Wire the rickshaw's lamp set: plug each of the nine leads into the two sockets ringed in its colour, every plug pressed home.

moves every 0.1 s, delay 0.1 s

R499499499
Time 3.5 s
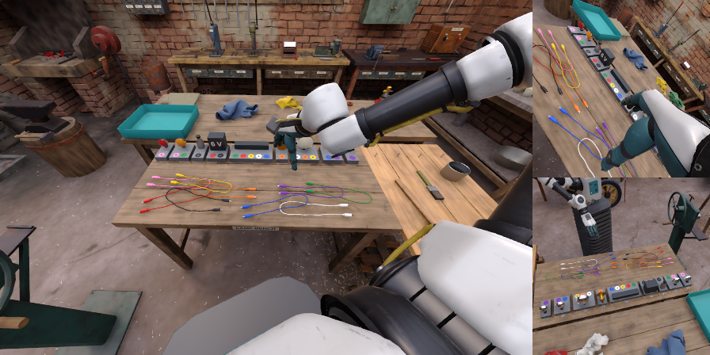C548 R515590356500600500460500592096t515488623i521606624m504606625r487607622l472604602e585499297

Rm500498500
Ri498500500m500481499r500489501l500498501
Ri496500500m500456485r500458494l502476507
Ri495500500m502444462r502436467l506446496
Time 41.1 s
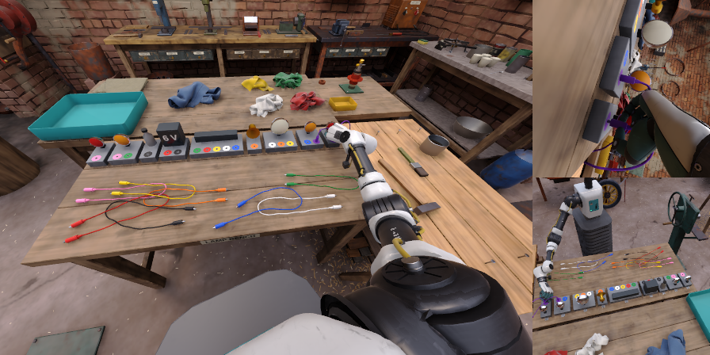C551 R588634428536550579410496544002t517534607i518557608m507545563r490543556l478542551e580601302

Rt501511495i502488494
R499501497t502512494i503487493
Rt502515492i503484491
R500503497t503518489i504482488
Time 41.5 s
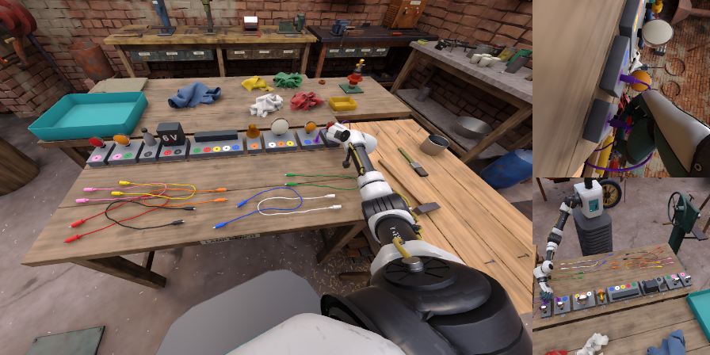C551 R588634428536551578410496544002t517534606i518556608m507545563r490543556l478542551e579600302

R500505497t503519489
R500507498i504481487
R500509498
R499510498
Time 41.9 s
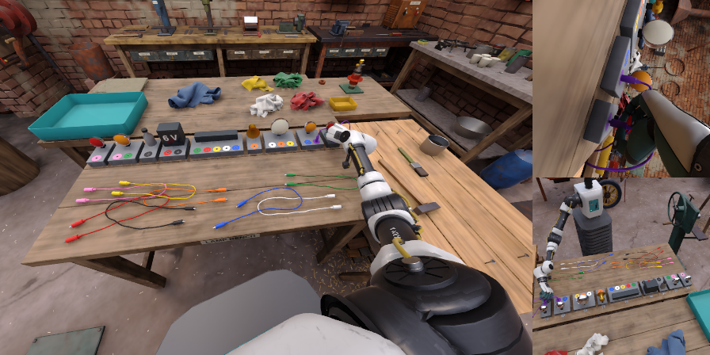C551 R588634429536550579410496544001t517534606i518556608m507545563r490543556l478542551e579600303

R497511496
R498509495
R499509492
R501510492
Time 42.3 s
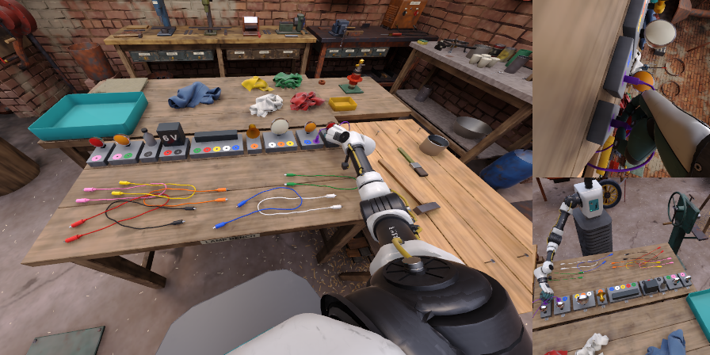C551 R587636429536550579410496544001t516534606i518557608m507545563r490543556l478542551e579601303

R503511494
R502510495
R500510496
R500510497
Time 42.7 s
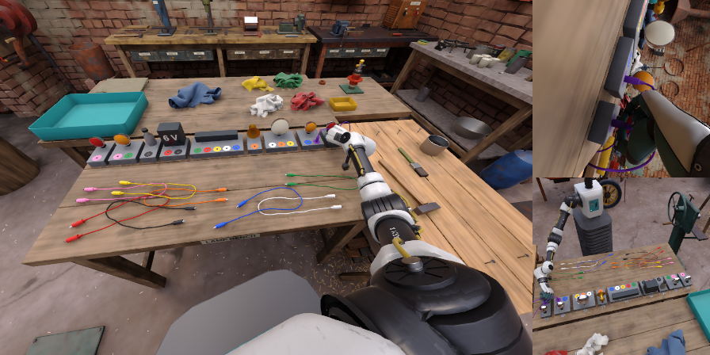C551 R588636428536550579410496544001t515535606i518557609m507545563r490543556l478542551e579601303

hold
hold
R499504497t503514493i503485491
R498498498t501505498i501494498
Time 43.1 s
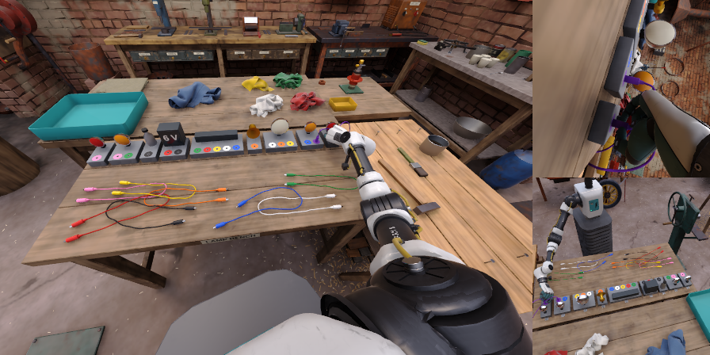C551 R588636429536550579410496544001t515535606i518557609m507545563r490543556l478542551e579601304

R498497497t500499500i500501500
R497497494t500497501i500503500
R495494489t499495500i499505500
R492488484t499484500i498518498m500499505r500500503l501498503
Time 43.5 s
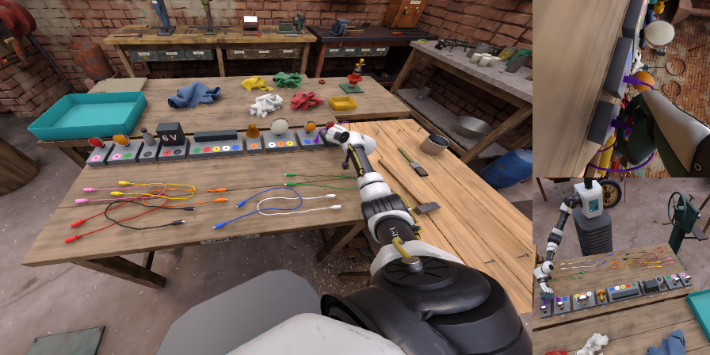C551 R587636427536551578410497544005t515532607i518559609m507545563r490543556l478542551e580602300

R489482478m500499506r500499504l500499503
R487478474t501490500m500500506r500498507l500499504
R486480476m499500506r500499504l500499502
R487482480500501501500t502499500m499499505r500500504l501497504
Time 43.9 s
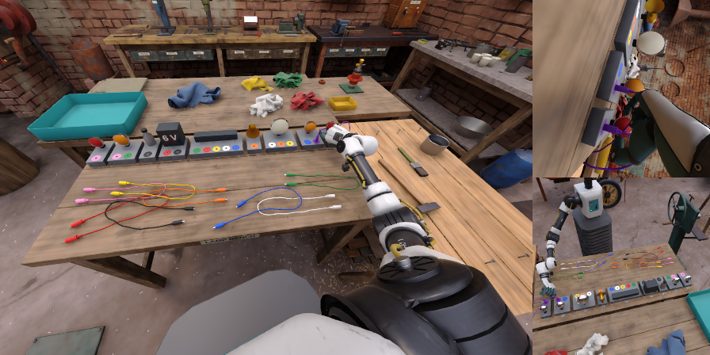C551 R583630420536551578410497544027t514518607i516576608m507544568r490541560l478541554e587604292

R484484481498503504500m500499504r500500502l501498503
R479483481497505508500i500499500r500500502l501499503
R469481479494509514500r500500502
R460479479491513519500r500500502
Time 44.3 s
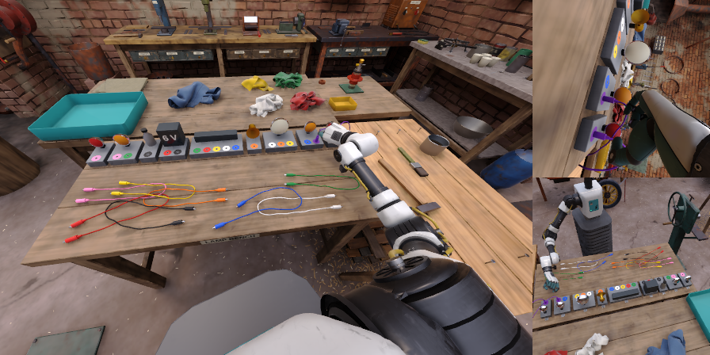C551 R577624412536555575412493547028t516517607i516577607m506543574r490541564l479538558e592604286

R453479482489517524500r500499501l500501501
R451483486488518527500
R451488490487519528500
R453492493487519528500
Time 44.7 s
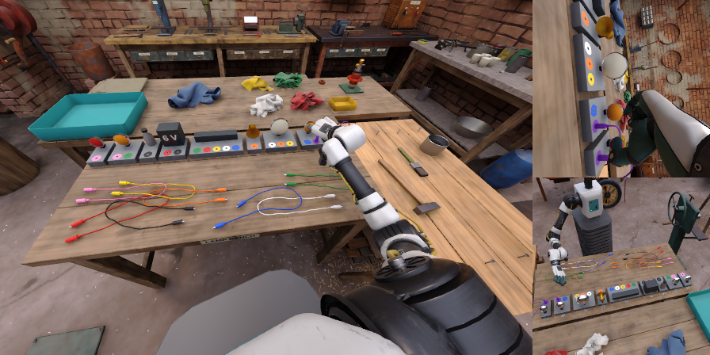C551 R556617403528578556433474570028t516517607i516576607m507543574r490540566l479539559e579612290

R455495494487518528500
R456498493487518528500
R457501492487519528500
R457505492487519528500
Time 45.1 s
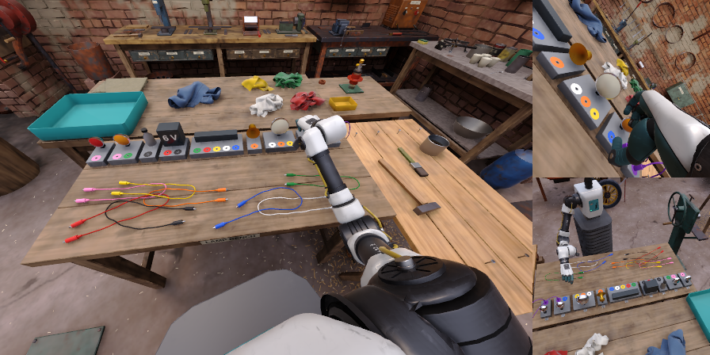C551 R540616400509593537462469587028t516517607i516576607m507543574r490540566l479539559e565616294

R457508492487519528500
R456512492487519528500
R453517491487519528500
R451521491488518527500
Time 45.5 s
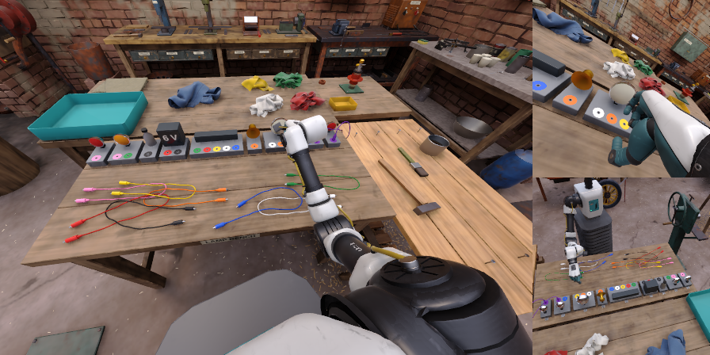C551 R518621396474595519503481598028t516517607i516576607m507543574r490540566l479539559e544620294

R453521491490515522500
R458520491492511517500
R466518492495507510500
R475515494498503504500
